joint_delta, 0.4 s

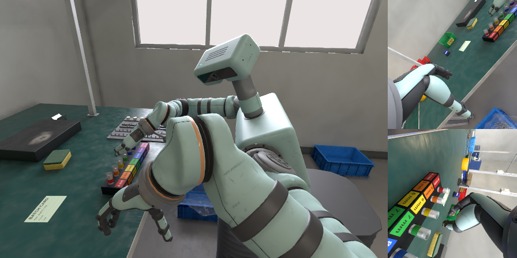R joints 102 34 -57 112 61 -88 27, 591 90 98, 74 -8 -67, 16 99 5, 6, tips 13 26 105, 13 53 106, 6 36 62. L joints -44 74 108 128 139 -103 53, 355 434 194, 0 0 -100, -100 0 0, 81, tips 13 10 103, 18 -89 104, 3 -90 105. Torso joints 48. Base. Camera 224 648 494, 17 -88 -44, -98 -19 1

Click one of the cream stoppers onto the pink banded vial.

R504500502498505499499510t500491502i500511502m499501510 B500500500
